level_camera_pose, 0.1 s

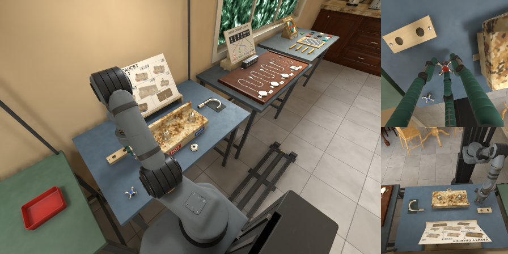R -296 750 482, -1 100 1, 40 -1 92, 42. Base. Camera 808, 0 74 67, 100 0 0
R426688371499600501540499592042 B500500500

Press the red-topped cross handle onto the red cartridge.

R434679376500600500552500585033
